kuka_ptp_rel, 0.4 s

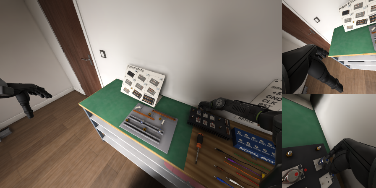R joints 76 68 -109 61 115 -23 -20, 551 -539 80, 0 -1 -100, 100 1 0, 7, tips 13 25 104, 13 51 105, 6 38 53, -9 36 47, -18 35 43. L joints 155 85 -128 127 86 -80 42, 425 331 403, 0 0 -100, -100 0 0, 81, tips 13 10 103, 18 -89 104, 3 -90 105, -11 -90 102, -24 -88 86. Torso joints 835. Base. Camera 137 -11 662, 75 -10 -65, -13 -99 0

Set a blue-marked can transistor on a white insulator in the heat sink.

R: PTP_REL {A1 -2.12, A2 -0.59, A3 2.86, A4 -1.95, A5 3.49, A6 -1.63, A7 -5.83}
R: GRIP(0.0)
